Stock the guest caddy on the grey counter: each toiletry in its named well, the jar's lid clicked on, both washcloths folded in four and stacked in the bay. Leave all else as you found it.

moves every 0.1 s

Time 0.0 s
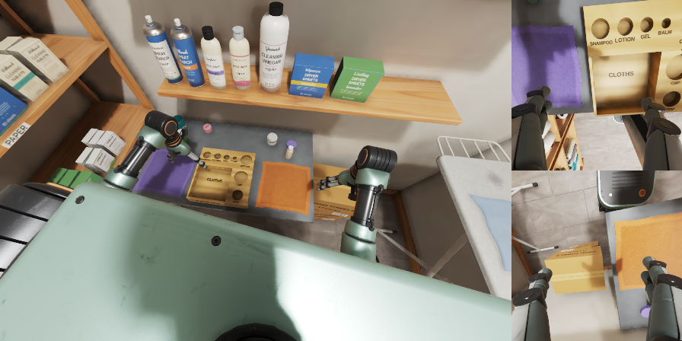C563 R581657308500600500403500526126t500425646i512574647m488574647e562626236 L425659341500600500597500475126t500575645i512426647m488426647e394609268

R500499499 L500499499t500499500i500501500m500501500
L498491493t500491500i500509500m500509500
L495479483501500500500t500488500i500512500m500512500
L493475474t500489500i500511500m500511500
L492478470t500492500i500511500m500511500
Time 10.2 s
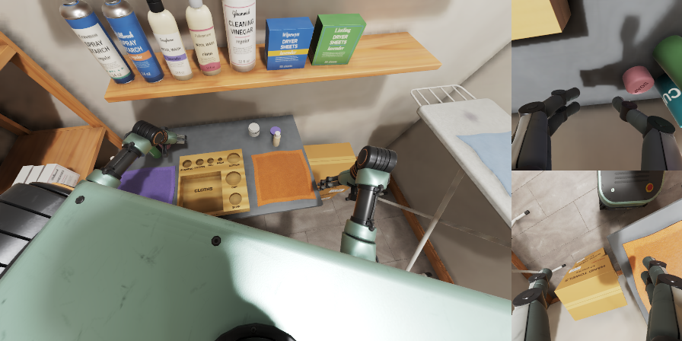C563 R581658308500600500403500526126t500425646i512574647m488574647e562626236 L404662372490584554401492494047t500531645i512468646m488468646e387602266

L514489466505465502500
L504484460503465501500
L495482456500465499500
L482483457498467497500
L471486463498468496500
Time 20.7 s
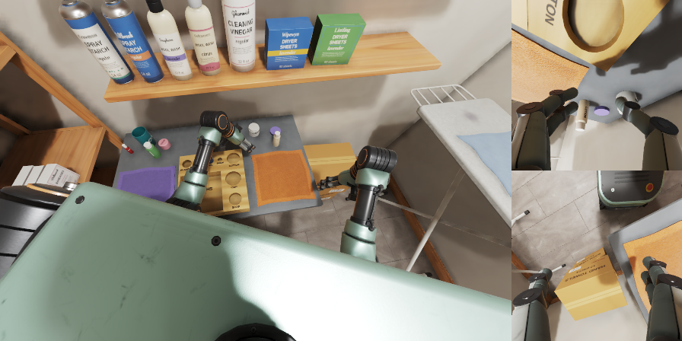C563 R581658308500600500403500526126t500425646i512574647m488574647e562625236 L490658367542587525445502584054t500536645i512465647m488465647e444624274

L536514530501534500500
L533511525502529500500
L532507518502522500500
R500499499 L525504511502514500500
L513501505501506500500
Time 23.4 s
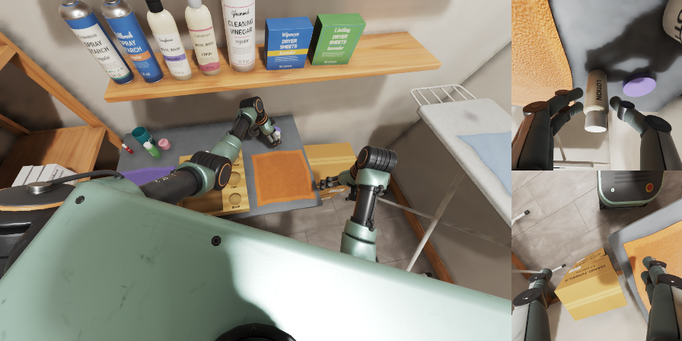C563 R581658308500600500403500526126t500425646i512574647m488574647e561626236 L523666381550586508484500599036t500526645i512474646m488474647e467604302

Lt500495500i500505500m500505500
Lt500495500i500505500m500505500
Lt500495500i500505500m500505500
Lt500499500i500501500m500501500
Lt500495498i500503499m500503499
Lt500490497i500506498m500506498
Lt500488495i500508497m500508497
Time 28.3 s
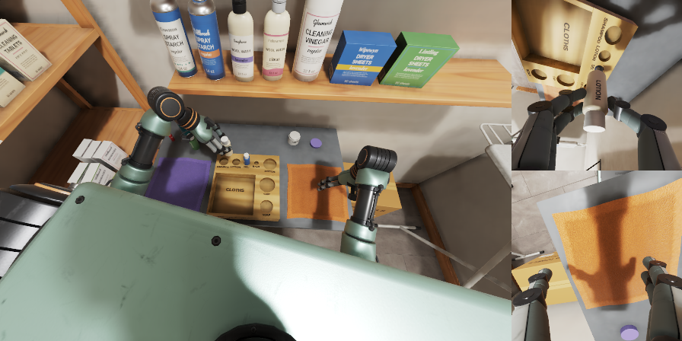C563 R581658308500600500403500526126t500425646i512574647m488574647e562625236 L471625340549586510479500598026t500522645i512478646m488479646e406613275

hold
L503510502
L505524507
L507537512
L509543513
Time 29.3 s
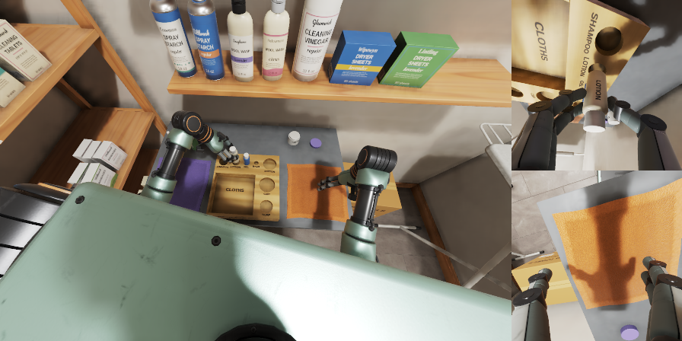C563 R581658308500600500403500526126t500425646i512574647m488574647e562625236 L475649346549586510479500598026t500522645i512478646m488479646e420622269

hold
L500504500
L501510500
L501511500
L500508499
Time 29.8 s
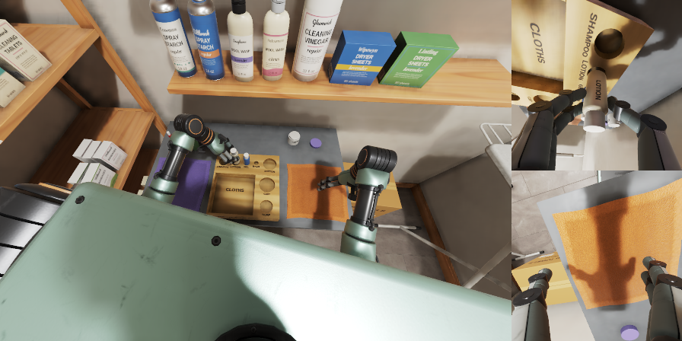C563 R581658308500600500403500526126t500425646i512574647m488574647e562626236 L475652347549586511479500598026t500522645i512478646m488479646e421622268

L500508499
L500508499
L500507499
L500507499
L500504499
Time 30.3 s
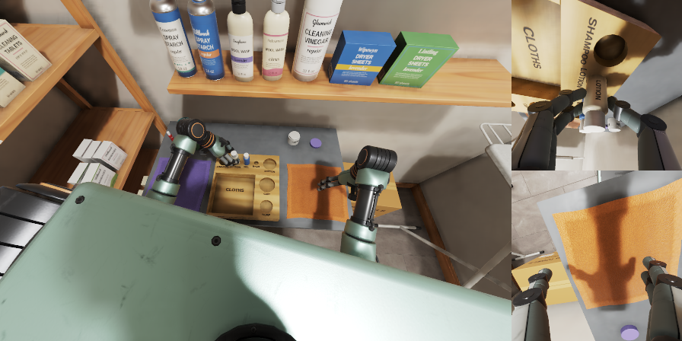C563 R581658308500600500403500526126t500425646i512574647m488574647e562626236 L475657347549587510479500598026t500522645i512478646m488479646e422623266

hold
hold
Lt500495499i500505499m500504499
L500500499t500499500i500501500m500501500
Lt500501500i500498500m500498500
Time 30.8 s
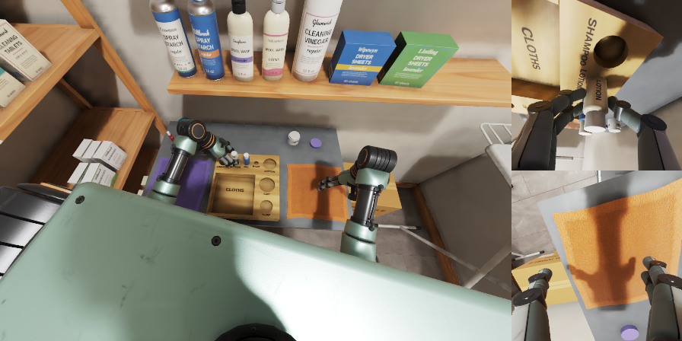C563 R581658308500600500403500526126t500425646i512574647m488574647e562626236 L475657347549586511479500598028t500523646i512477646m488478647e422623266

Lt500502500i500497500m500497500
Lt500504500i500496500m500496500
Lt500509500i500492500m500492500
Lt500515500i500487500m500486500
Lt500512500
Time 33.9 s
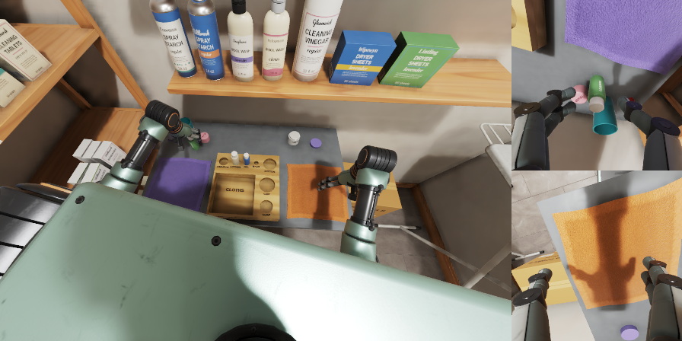C563 R581658308500600500403500526126t500425646i512574647m488574647e562625236 L423650364493594533402500480060t500539646i512462646m488462647e398610272

hold
hold
hold
L499509506t500495500i500505500m500505500
L497519513
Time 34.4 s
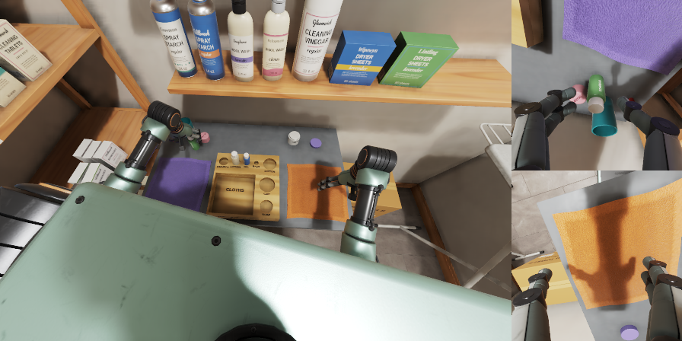C563 R581658308500600500403500526126t500425646i512574647m488574647e562626236 L423653366492594533402499479056t500537646i512464646m488464647e400611273

L496523516501500499500m500505500
L496523516t500496499i500503500
L497521514t500499500i500501500m500501500
L498519512
L499510507
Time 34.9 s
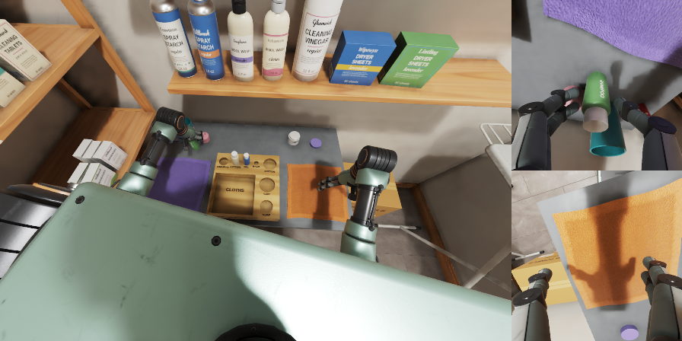C563 R581658308500600500403500526126t500425646i512574647m488574647e562626236 L421664374493594533402500479049t500533645i512467647m488467647e407614277

hold
L500499499
hold
Lt500496500i500504500m500504500
Lt500495500i500505500m500505500
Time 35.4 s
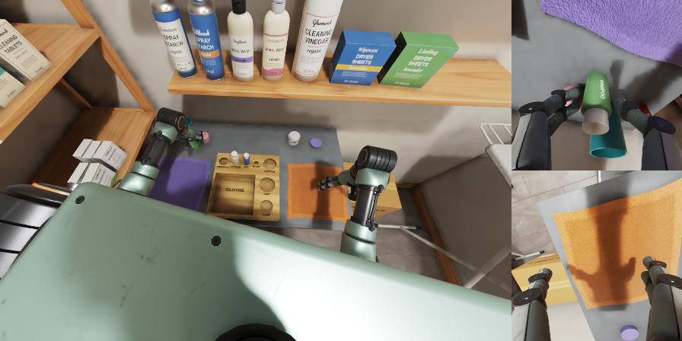C563 R581658308500600500403500526126t500425646i512574647m488574647e562626236 L421665374493594534402500479047t500532646i512469647m488469647e408614277

Lt500495500i500505500m500505500
Lt500494500i500505500m500505500
Lt500494500i500505500m500505500
Lt500494500i500505500m500505500
Lt500499500i500505500m500501500
Lt500497499i500502500m500502500
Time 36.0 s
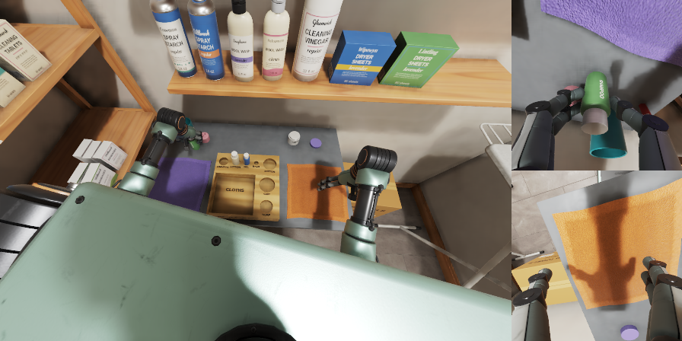C563 R581658308500600500403500526126t500425646i512574647m488574647e562626236 L421665374493594534402500479035t500526646i512475647m488474647e408614277

Lt500492497i500504498m500505498
Lt500488496i500506498m500508498
L501497498500501500500t500491497i500505498m500506498
L505487495500507500500t500492498i500506499m500506499
L511478489500514500500
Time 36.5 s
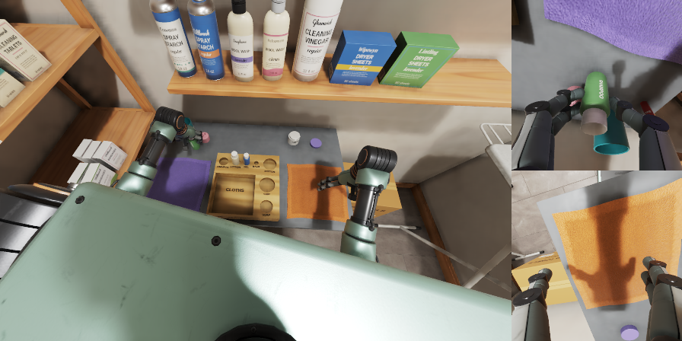C563 R581658308500600500403500526126t500425646i512574647m488574647e562625236 L423662373496594534401500486033t500525645i512475646m488474647e407614276

L520479482500524500500m500507499
L526484476500531500500t500491497i500507498m500508498
L532482474500535500500t500490497i500508498m500509498
L535479474500536500500t500489497i500509498
L537477474500535500500
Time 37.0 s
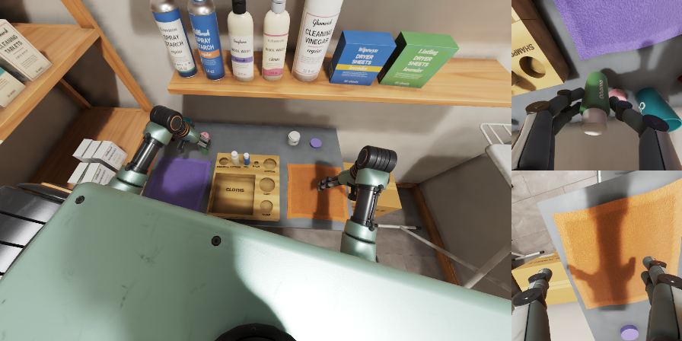C563 R581658308500600500403500526126t500425646i512574647m488574647e562626236 L439652361515594531411500545032t500524645i512475647m488475647e401612271

L540477473500536500500
L540481474500535499500
L539487475500533499500
L532498479500527500500
L523506485500520500500
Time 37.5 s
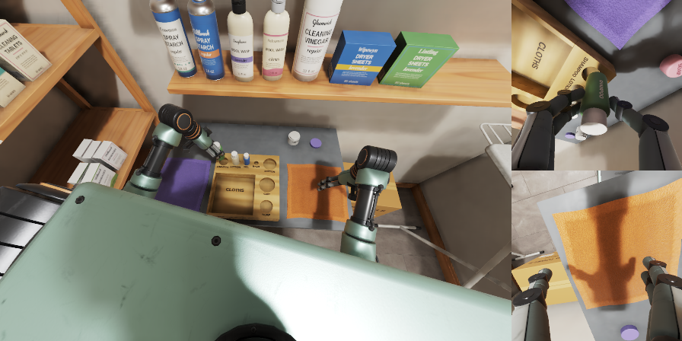C563 R581658308500600500403500526126t500425646i512574647m488574647e562625236 L459646348530594517450500587032t500524645i512475647m488475647e409617270

L512506492499510500500
L504502497
hold
hold
L499503500500500499500
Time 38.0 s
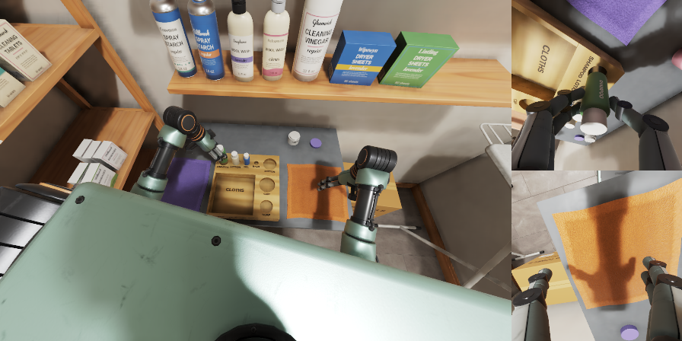C563 R581658308500600500403500526126t500425646i512574647m488574647e562625236 L461648347531594515455501589032t500524645i512475647m488475647e414619269

L498507500
L498509500
L498509500
L499509499499500500500
L500509499
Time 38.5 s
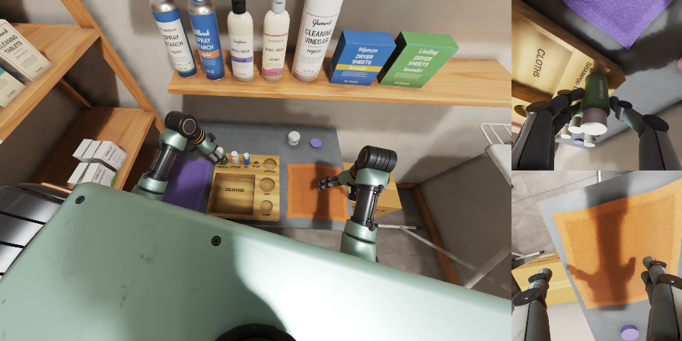C563 R581658308500600500403500526126t500425646i512574647m488574647e562626236 L460653347532594514455502589032t500524645i512475647m488475647e413619268

L501509499
L500508498
L500505498
L500501499
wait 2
Lt500495499i500504499m500505499
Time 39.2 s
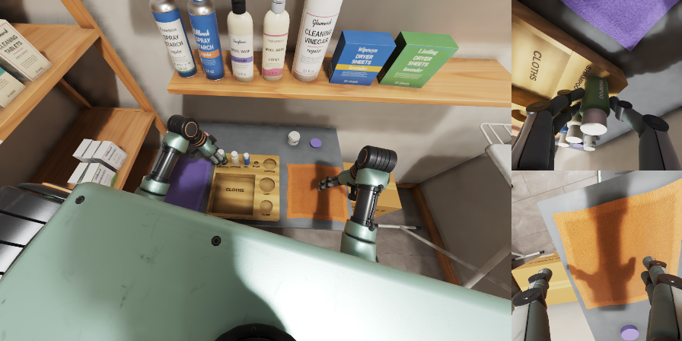C563 R581658308500600500403500526126t500425646i512574647m488574647e562626236 L460656347531594514455502589032t500524645i512476647m488475647e414620267

L500500499t500501500i500501500m500501500
Lt500501500i500498500m500498500
Lt500502500i500497500m500497500
Lt500503500i500496500m500496500
Lt500506500i500494500m500495500
Li500496500
Lm500498500
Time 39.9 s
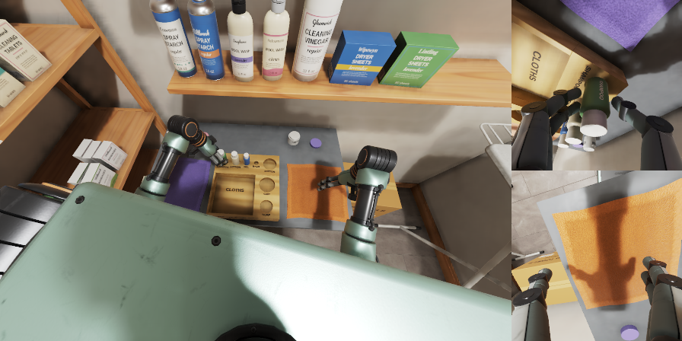C563 R581658308500600500403500526126t500425646i512574647m488574647e562626236 L460657347531594514455502589045t500531646i512469647m488469647e414620266

hold
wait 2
L500498499
L497492498
L490483494
L483475491
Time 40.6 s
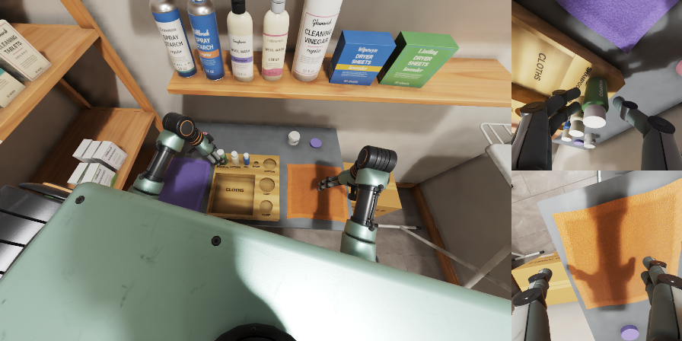C563 R581658308500600500403500526126t500425646i512574647m488574647e562625236 L457652346531594514455502589047t500532646i512469647m488469647e410618267

L478469489
L482474490
L492488495
L499496498
hold
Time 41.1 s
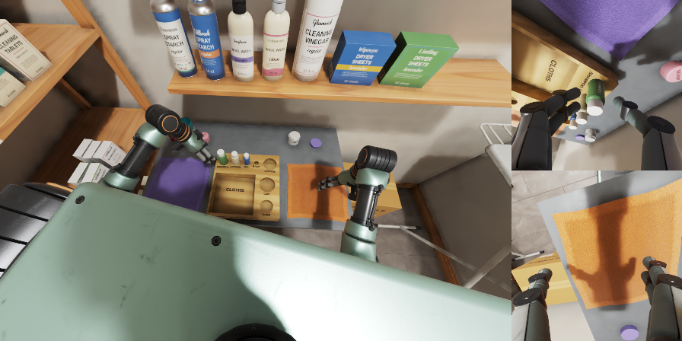C563 R581658308500600500403500526126t500425646i512574647m488574647e562626236 L452644343531594514455502589047t500532646i512469647m488469647e395609268

hold
L494497499499493500500t500498500i500501500m500502500
L486497500498484501500t500495499i500504499m500505499
L481503504498475501500t500498500i500501500m500502500
L479510509497469502500t500495499i500505499m500504499
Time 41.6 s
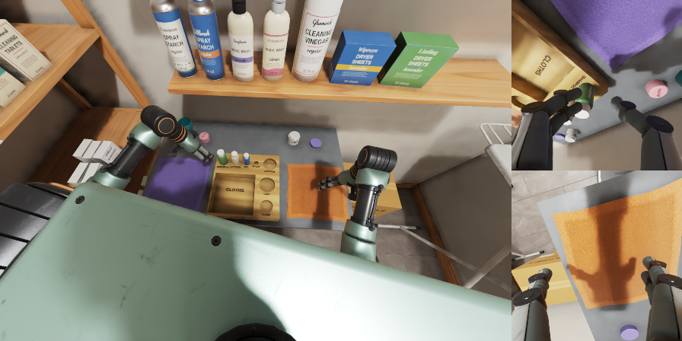C563 R581658308500600500403500526126t500425646i512574647m488574647e562626236 L447644344527595518436503577041t500529645i512471646m488472647e390605267

L477514511497467502500t500499500i500502500m500501500
L474515513497465502500t500496499i500503499m500503499
L469515515498465503500t500501500i500499500m500499500
L464515517499465503500i500500501m500500501
L459514518499464504500t500501501m500500501
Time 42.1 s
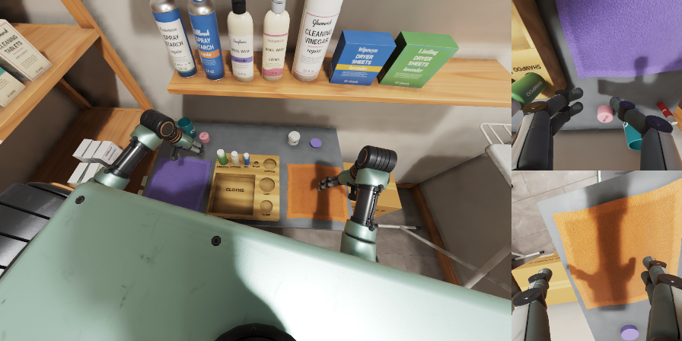C563 R581658308500600500403500526126t500425646i512574647m488574647e562625236 L428654353507597525401502517039t500528645i512472646m488472647e390605267

L457511520499464505500
L457508522499465505500
L457506523499464504500
L460503523500464504500
L464499524500464504500
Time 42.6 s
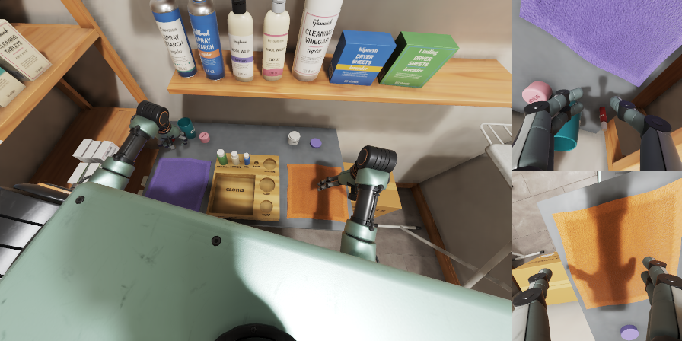C563 R581658308500600500403500526126t500425646i512574647m488574647e562625236 L404658365484597520412495452038t500528646i512473647m488473647e394606275

L472495525501465503500
L479492525502465503500
L485489525503465502500
L490487525504466502500
L494487523504468503500
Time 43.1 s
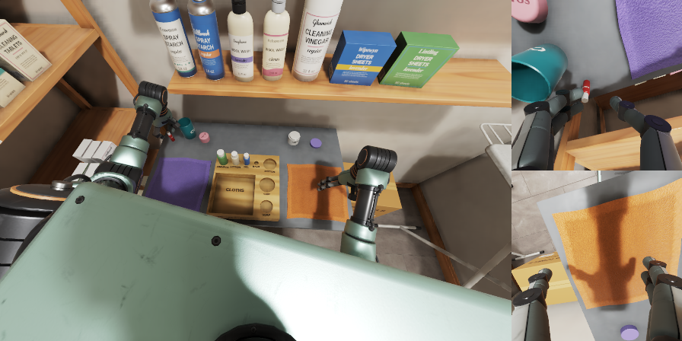C563 R581658308500600500403500526126t500425646i512574647m488574647e562626236 L395654377472596509454495411038t500528646i512473647m488473647e406605293

L497488523505469503500
L499492519504474503500
L500498514503480503500
L500500506502490502500
hold
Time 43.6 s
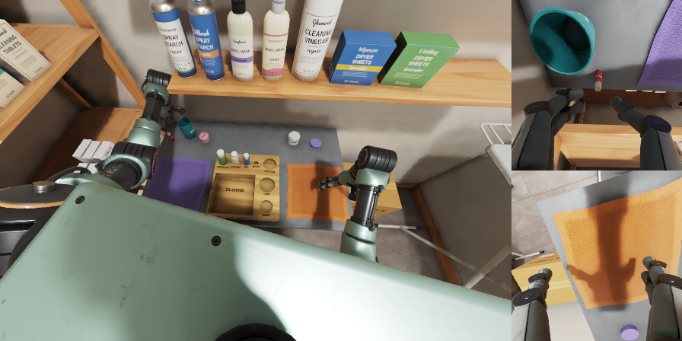C563 R581658308500600500403500526126t500425646i512574647m488574647e562625235 L393651386466594501494499400038t500528646i512473647m488473647e417599306

L500499498501500500500
hold
L500500499t500495500i500505500m500505500
L498510499t500497499i500503499m500503499
L496520498t500493498i500506498m500506498
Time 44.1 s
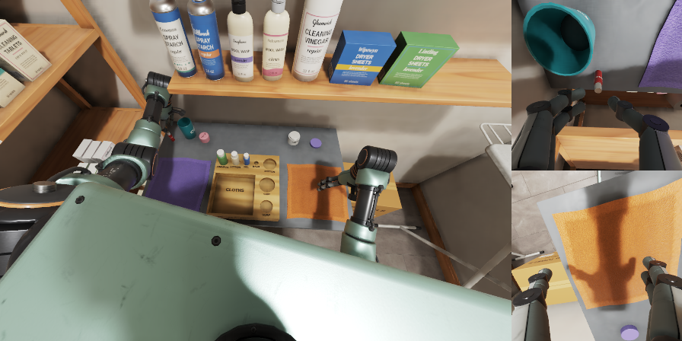C563 R581658308500600500403500526126t500425646i512574647m488574647e562625236 L393655386466594502494500400031t500525645i512476647m488476647e417599306

L495527497t500498500i500502500m500502500
L495527497t500495499i500504499m500504499
L496525497t500501501i500500501m500499501
L496521498t500496499i500503499m500503499
L498512499t500502501i500499501m500499501
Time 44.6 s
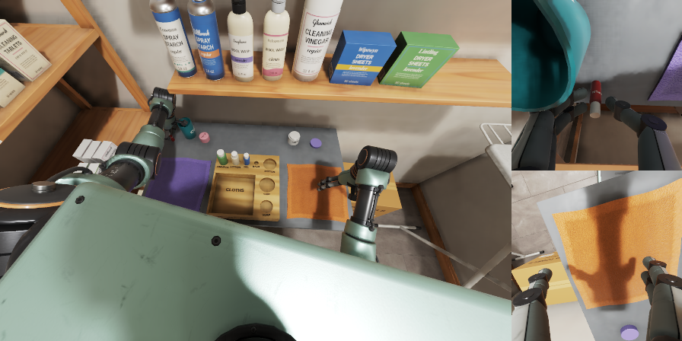C563 R581658308500600500403500526126t500425646i512574647m488574647e562625236 L390669385466594501494500400024t500520645i512479646m488479646e419600306

hold
hold
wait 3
Lt500495500i500506500m500505500
hold
Lt500495500i500506500m500506500
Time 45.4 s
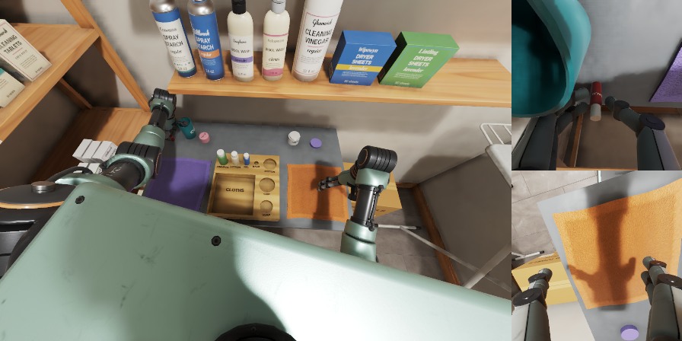C563 R581658308500600500403500526126t500425646i512574647m488574647e562625236 L390669386466594502494500400023t500521646i512480647m488480647e419600306

Lt500495500i500506500m500506500
Lt500495500i500506500m500506500
Lt500495500i500506500m500506500
Lt500499500i500506500m500501500
Lt500497499i500503499m500503499
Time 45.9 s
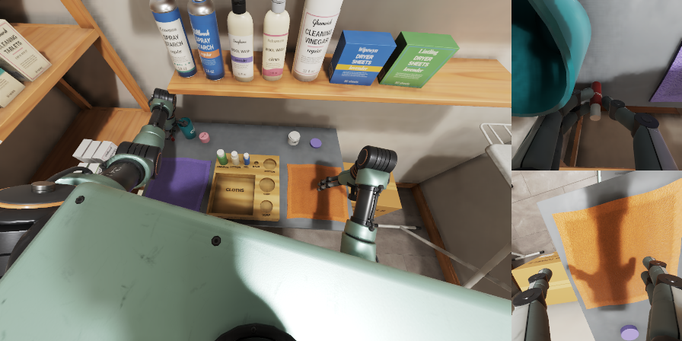C563 R581658308500600500403500526126t500425646i512574647m488574647e562626236 L390669386466594502494500400011t500515646i512488648m488487648e419600306

Lt500493497i500505497m500506497
Lt500489495i500506496m500508496
L501493495501501500500t500491496i500505497m500506497
L504483488502502500500i500506498m500506498
L508480478503505501500
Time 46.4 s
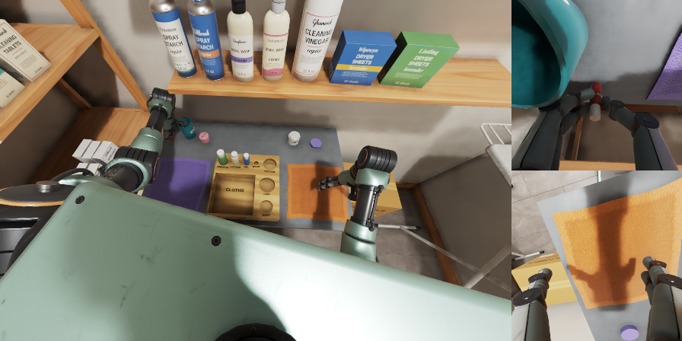C563 R581658308500600500403500526126t500425646i512574647m488574647e562625235 L390667384466594503493501400009t500514645i512488646m488488646e416603302

L513485471504507501500t500491497i500507498m500507498
L519489467504509500500t500490496i500508497m500508497
L529489464505511500500t500489496i500509497m500509497
L536487465506512501500
L541483469506512500500
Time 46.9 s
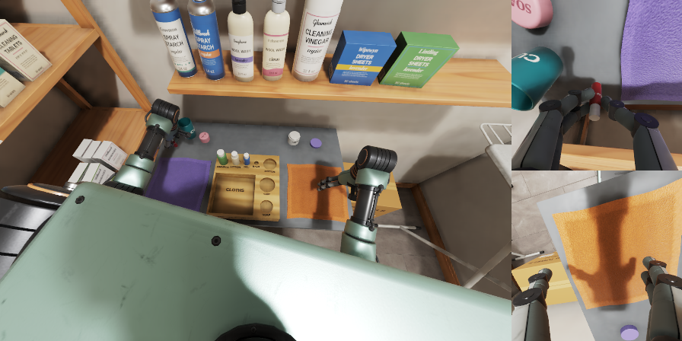C563 R581658308500600500403500526126t500425646i512574647m488574647e562626236 L401660369466592517477509403008t500513645i512489647m488488647e406612279

L545479476506512500500
L550475479507512500500
L553470480507511499500
L555465480507511499500
L552462480506510500500
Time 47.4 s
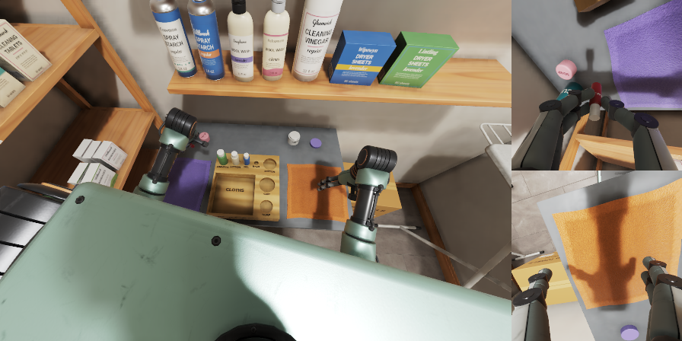C563 R581658308500600500403500526126t500425646i512574647m488574647e562625236 L430645356473589537455522414008t500514645i512489647m488488647e417621266

L550459477507510499500
L544459476507509499500
L533465478505507499500
L521475483504504500500
L510486491502502500500
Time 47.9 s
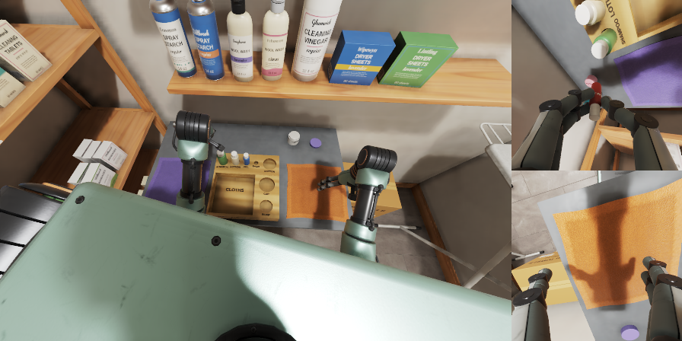C563 R581658309500600500403500526126t500425646i512574647m488574647e561626236 L451626346480584550443532424008t500514645i512489647m488488647e451626256

hold
hold
hold
hold
hold
